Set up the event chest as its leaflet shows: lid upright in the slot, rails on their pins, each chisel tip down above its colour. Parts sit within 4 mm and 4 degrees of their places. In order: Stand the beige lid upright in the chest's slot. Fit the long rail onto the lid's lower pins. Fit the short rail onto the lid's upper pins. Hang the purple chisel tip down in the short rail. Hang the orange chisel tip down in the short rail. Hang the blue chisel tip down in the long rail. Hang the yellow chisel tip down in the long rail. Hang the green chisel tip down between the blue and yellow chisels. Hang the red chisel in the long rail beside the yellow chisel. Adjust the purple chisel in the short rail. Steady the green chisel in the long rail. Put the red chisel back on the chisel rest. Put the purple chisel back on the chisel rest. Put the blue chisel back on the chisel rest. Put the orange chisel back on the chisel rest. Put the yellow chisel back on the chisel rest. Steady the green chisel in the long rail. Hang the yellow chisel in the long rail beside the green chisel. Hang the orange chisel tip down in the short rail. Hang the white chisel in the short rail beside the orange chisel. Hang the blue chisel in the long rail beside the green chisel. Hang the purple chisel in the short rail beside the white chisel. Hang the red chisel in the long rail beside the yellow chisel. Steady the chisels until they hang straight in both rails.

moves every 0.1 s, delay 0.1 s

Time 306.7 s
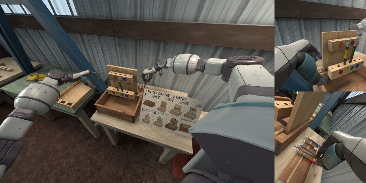C543 R525646441492599511406489531008t521543653i530570655m506572654e621557348 L416619403563577504462535414069t521487653i530398654m506397654e377593269 E468544

R502549500495501502500e484524506
R501537500
R500529500499500500500
R500519500
R500511499
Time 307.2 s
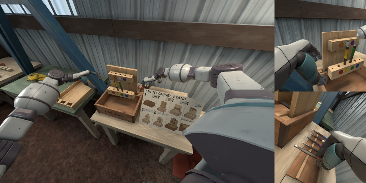C543 R526669441488599503406488533008t521543653i530570655m506572654e613568351 L416620403563577504462535414069t521487653i530398654m506397654e377593269 E468544

R500505499
hold
hold
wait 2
R500501501500501500500
R499502501
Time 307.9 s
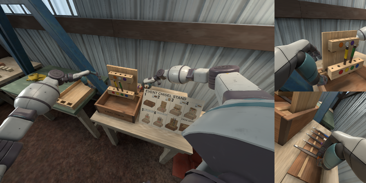C543 R526672441489599504406488533008t521543653i530570655m506572654e612570351 L416619403563577504462535414069t521487653i530398654m506397654e377593269 E468544

R499504501499501500500
R499504501499502501500
R499504502
R499504501
R499503501
